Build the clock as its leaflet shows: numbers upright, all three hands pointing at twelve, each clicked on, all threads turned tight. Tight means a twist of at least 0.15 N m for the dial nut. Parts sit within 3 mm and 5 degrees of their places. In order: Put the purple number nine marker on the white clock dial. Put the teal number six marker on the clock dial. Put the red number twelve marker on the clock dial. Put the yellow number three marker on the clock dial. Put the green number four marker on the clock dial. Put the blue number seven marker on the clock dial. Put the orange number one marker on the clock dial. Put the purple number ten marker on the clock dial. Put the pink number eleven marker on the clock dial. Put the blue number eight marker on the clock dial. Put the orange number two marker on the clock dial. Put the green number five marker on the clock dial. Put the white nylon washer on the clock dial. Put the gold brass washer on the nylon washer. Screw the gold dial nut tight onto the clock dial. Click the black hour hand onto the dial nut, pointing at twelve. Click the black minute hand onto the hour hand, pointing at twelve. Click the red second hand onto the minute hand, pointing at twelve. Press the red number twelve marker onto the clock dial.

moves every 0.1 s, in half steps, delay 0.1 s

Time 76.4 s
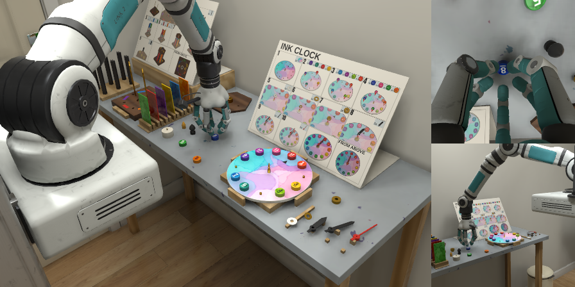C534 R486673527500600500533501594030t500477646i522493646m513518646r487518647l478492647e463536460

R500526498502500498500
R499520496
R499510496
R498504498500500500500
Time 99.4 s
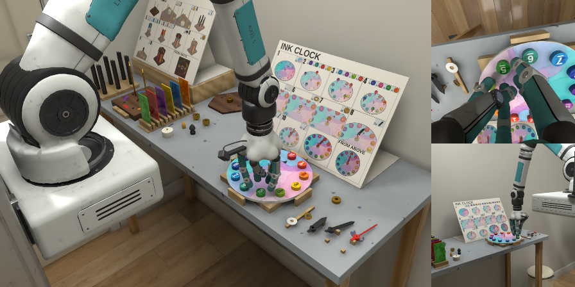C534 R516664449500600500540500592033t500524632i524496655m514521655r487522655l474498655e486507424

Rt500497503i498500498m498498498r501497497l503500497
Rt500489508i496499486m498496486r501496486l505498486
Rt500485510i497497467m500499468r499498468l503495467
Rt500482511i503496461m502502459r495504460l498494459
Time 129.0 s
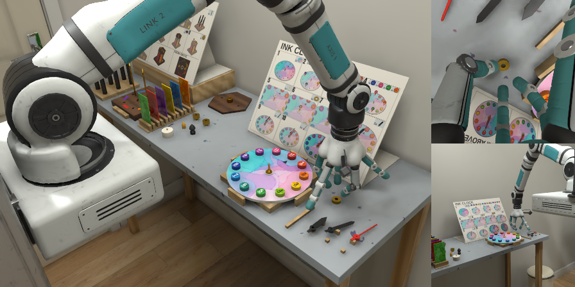C534 R564669446500600500458500591031t500476647i608465633m514519646r486519647l388464630e506527417

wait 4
R498512500
R498526500
R500530498
R500526498
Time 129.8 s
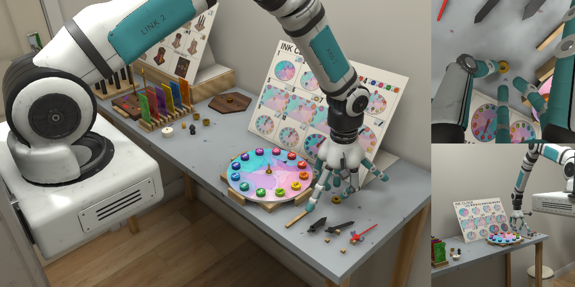C534 R564672446500600500458500591031t500476647i608465633m514519646r486519647l388464630e507530418

R498520498
R498512498
R498506500
hold
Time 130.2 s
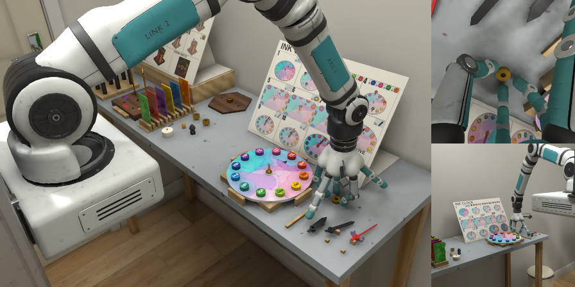C534 R564677446500600500458500591031t500476647i608465633m514519646r486519647l388464630e508533418

hold
Rt500502500m499499500r501499500
Rt500505500m498496500r503496500
hold
Rt500505500m497496500r503496500
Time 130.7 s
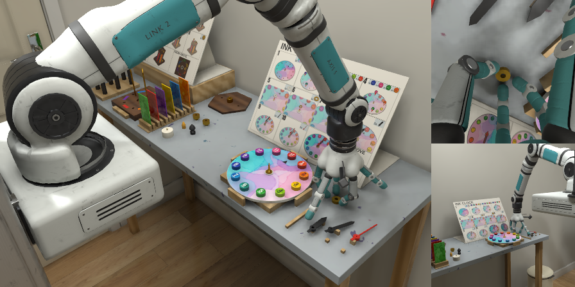C534 R564677446500600500458500591025t500480647i608465633m512517647r488516647l388464630e508533419

Rt500505500m497496500r503496500
Rt500505500m497496500r503496500
Rt500505500m497496500r503496500
Rt500501499m499499499r501499499
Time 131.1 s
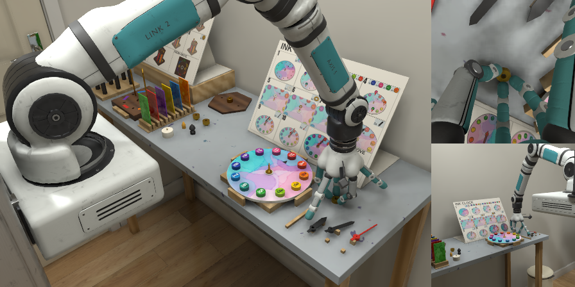C534 R564677446500600500458500591016t500485647i608465633m510514648r491513648l388464630e508533419

R498498498t500504497m498497497r502497497l501500500
Rt500506496i501500499m497496496r503496496l503501502
Ri499500500m498496498r502496498l504501503
Ri499500501m498497499r502497499l503501502
Rt500503499i499500501m498497499r502497499l502500501
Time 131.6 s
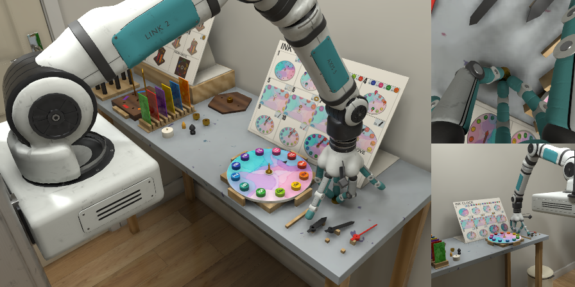C534 R564676446500600500458500591009t500489644i606466636m508511645r493510645l394466636e508533418

Rt500504498i499500501l501500501
Ri497501502m497496498r503496498l501500500
Rt500505497i496501503l501500500
R500492498i496501503r503496497l501501501
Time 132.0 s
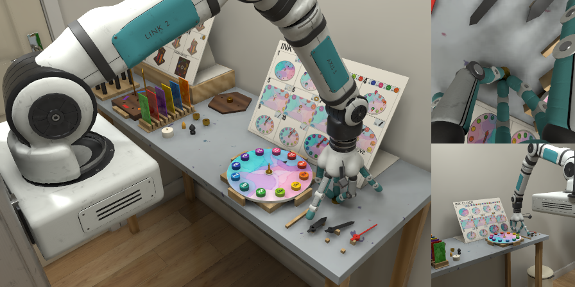C534 R564676446500600500458500591009t500488645i603466637m508511645r493510645l399467639e508533418

R500482498500498500500i496502503l506502504
R500470498500484500500t500503498i497501502m498497498r502497498
R499460496500468500500i499501501l503501502
R501440492500452502500i499500500l501501501
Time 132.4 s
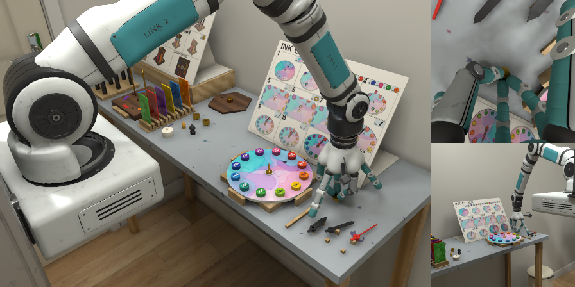C534 R564672446500600500450500587009t500488645i599468641m508511645r492510645l404469642e507528417

R505428487500442502500t500504498i499500501r503497498l501500500
R497442481500440500500t500505497i499500500m497496497l501500500
R479468484500440500500i497501501
R451486513500438500500i498501501l502501501
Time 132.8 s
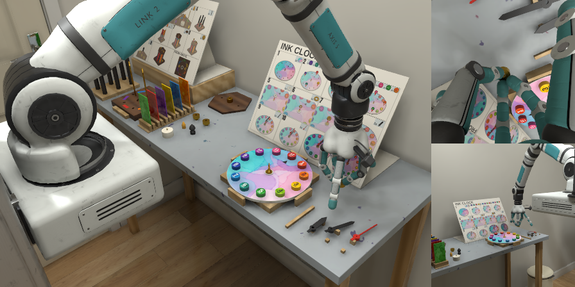C534 R563660443500600500419500559009t500488645i598468641m508511645r492509645l405469642e503519414

R426494547500438500500i496501502l504501502
R415498561500440502500i495502503
R415498563500440502500l503501502
R415498561500440500500l503501501
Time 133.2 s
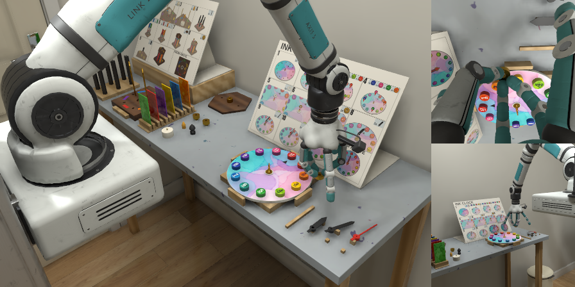C534 R548659453500600499401500516009t500488645i593470643m507511645r492510645l408470644e495515421

R416498559502438500500
R423500555502438500500
R432502548502442500500
R446508537500450502500
